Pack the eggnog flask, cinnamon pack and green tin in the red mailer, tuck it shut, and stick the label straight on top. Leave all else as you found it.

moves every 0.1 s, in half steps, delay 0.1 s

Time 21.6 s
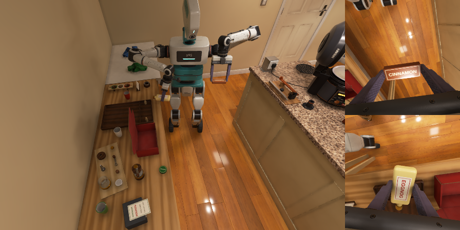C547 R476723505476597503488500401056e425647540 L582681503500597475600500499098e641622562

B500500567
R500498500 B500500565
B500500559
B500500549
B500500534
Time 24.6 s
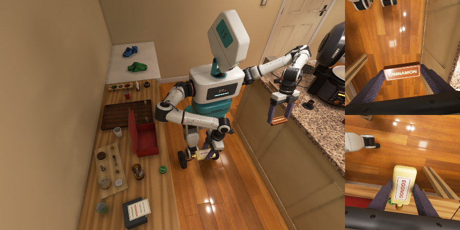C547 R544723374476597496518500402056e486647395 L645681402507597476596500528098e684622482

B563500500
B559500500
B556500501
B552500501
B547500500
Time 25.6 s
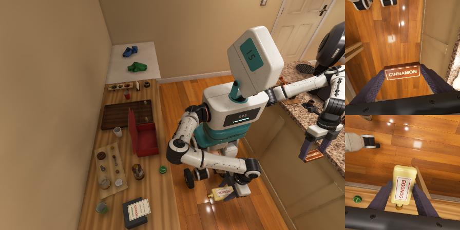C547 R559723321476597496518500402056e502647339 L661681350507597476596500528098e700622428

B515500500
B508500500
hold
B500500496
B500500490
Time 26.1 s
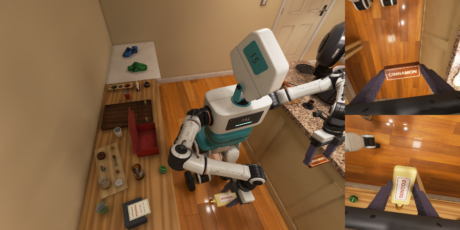C547 R561723316476597496518500402056e504647333 L662681345507597476596500528098e702622421

B500500483
B500500477
R500498500500502500500 B501500472
L498500499 B501500466
R500498500 B500500460
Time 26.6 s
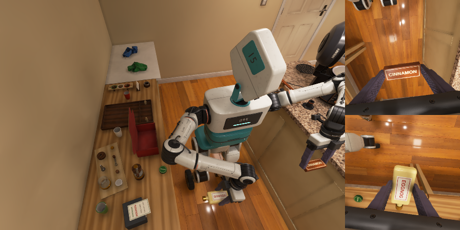C547 R551723318476597498509500400056e497647339 L654681338505597475598500520098e701622413

R498498501 B500500455
B500500450
B500500445
B500500440
B500500436
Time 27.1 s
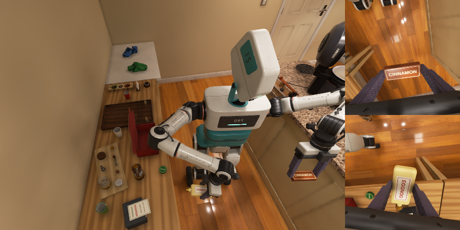C547 R530723326476597502490500401056e481647356 L635681326500597475600500501098e695622391

L498498501 B500500433
B500500429
B500500426
L500500500 B500500423
R499500502 B500500421
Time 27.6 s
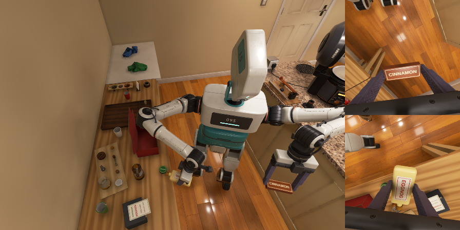C547 R503723344478597509463500407056e465647385 L604681315493597476596500474098e680622362

B500500420
B500500418
R500498500 B500500417
R500498500502500501500 B500500417
B500500417
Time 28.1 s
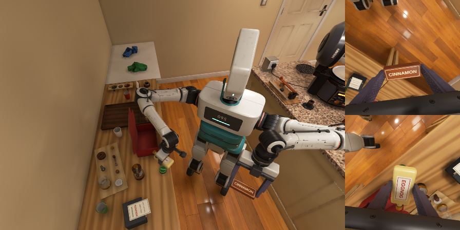C547 R479723373482597515436500423056e456647424 L567681314486597479583500445098e654622335

L500500500 B500500417
B500500418
B500500420
B500500422
B500500424
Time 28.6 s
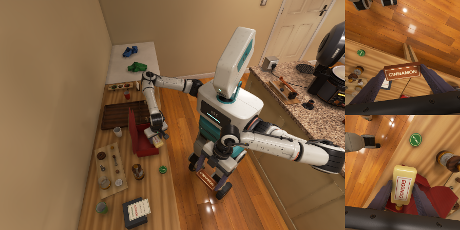C547 R465723411488597521414500450056e462647471 L527681327480597485560500420098e613622315

B500500426
B500500430
B500500434
B500500437
B500500441
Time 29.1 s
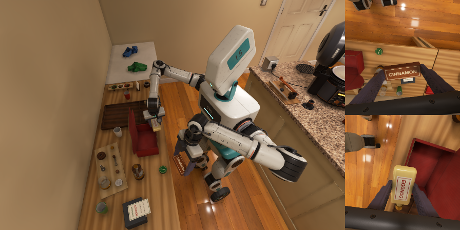C547 R464723440494597523404500472056e473647496 L503681343477597490538500408098e587622311

B500500446
R501498498 L502500499 B500500452
B500500457
B500500462
B500500467
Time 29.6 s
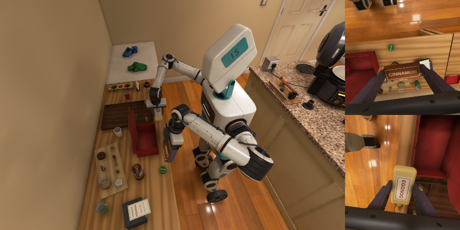C547 R468723464498597524400500493056e491647519 L487681361475597495519500402098e559622313

B500500473
B500500479
B500500485
R499498498 L501500498 B500500492
hold
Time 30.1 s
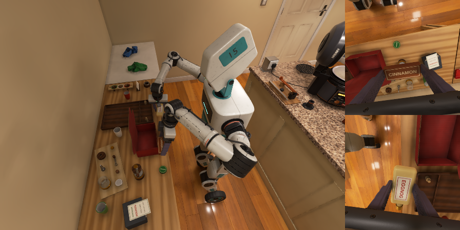C547 R471723472500597524400500500056e497647525 L482681368475597497511500401098e551622315

hold
hold
hold
R494504486500498500500
R485512464500496500500
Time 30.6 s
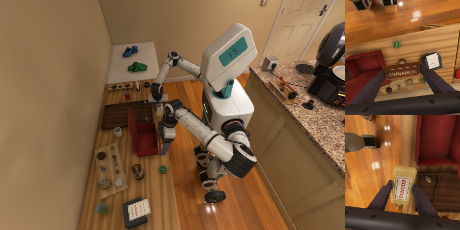C547 R470723471500597524400500499056e496647524 L482681368475597497511500401098e551622315

R473520438500494500500
R462528418499490502500
R457532406499488502500
R457534400499488502500
R455534399498488501500
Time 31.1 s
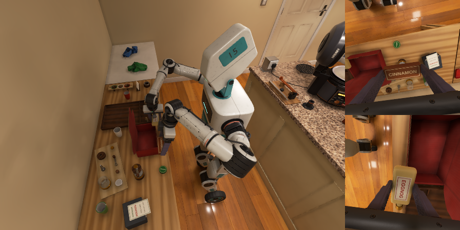C547 R461730451499597525400501492056e489651507 L482681368475597497512500401098e551622315

R457534406498488501500
R464530418499490502500
R469528435499494502500
R477534458
R483546478499498502500
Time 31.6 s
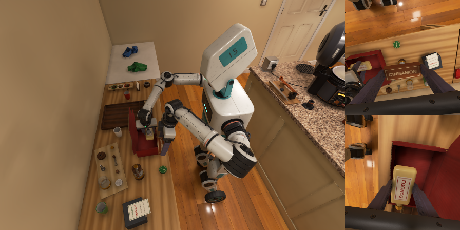C547 R451739429497597524401501484056e486660481 L482681368475597497511500401098e551622315

R491562495
R496572507
R497574510
R497568510
R500554506
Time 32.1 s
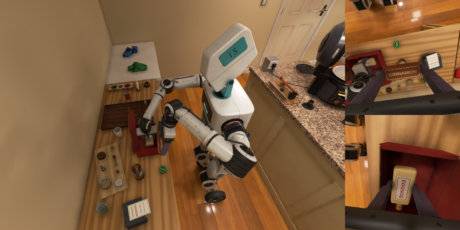C547 R449758429496597524401500483056e486670477 L482681368475597497511500401098e551622315

R499540504
R500528500
R502522501500500500510
R499512502
R500506500
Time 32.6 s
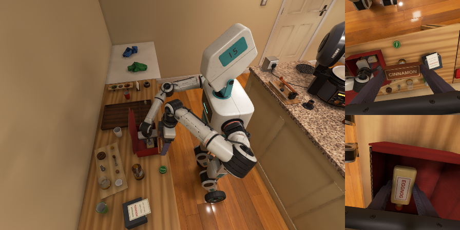C547 R450768430496597524401500483056e486676476 L482681368475597497511500401098e551622315

R500502500
hold
hold
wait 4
R500490500
R500476500
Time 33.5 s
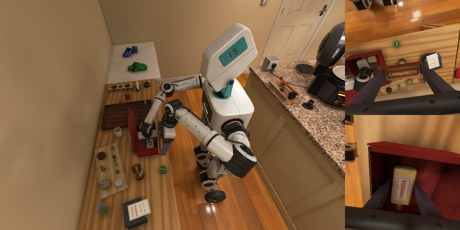C547 R449768430496597524401500483066e487677476 L482681368475597497511500401098e551622315

R501452496
R500428494e496454505 L499502502
R501408498e499440510 L492510512
R499398510500500500494 L484522527
R494404534 L469538547499498502500
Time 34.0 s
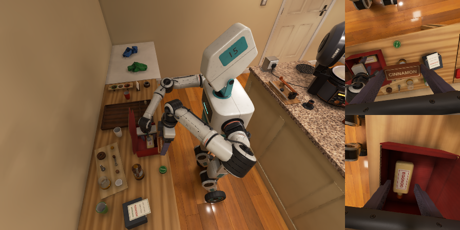C547 R450750429495597524401499483066e486664479 L481683369475597497511500401098e548622317

R489414559501500498484 L457552567
R484430581499500498500 L450562577
R482444595497500497492 L447564580501498504500e432496569
R483452601492500498500 L447564582e434500576
R483454601484500497494 L448564583501498504500e431510578
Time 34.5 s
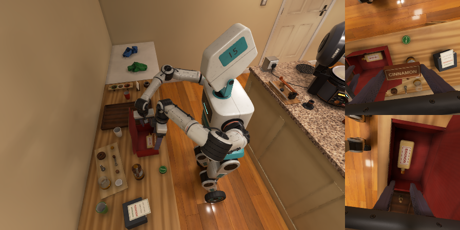C547 R446730447496597522402500483042e487654496 L470697386474596496513500401098e533620330

R478454596476500495500 L448566583501498504500e433518578
R472452588473500494500 L447566582500498506500e438526582
R457450569471500493500 L447566580e442534583
R439450543471500493500 L447564580501498504500e448542585
R428462510474500495500 L448562576501498504500e455546583
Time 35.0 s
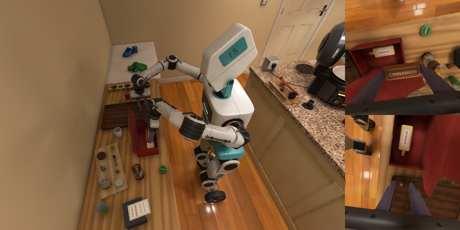C547 R439717471500600499402500482036e494652522 L456715409471596495515499401098e515626353

R425474486478500496500 L449560575501498504500e462552580
R432486476484500497500 L449560573501498504500e468558580
R446502478490500499500 L452560571e472566579
R465508483 L456552564501500504500e476572566
R482508491 L463544554e481574549
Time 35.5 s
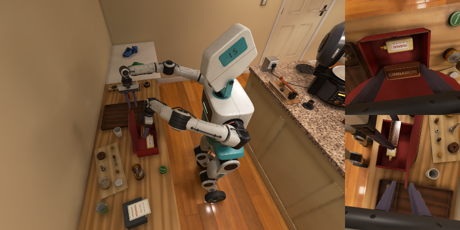C547 R420711470504598479402501482036e488655507 L442732430469595494517500401098e504642377

L471546535e484574533
L476554518
L479566508e493564517
L481574501e494568513
Re500498500 L484576497e499566512
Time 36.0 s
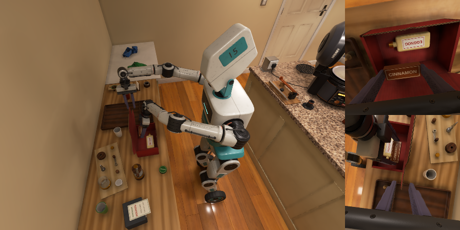C547 R418712468504598480402500482036e487656503 L435747439468595494517500401098e501662386

L486568498e503560509
R500500500 L490554497e503548511
L494542498e503538509
L498530499
L500520500500500500510
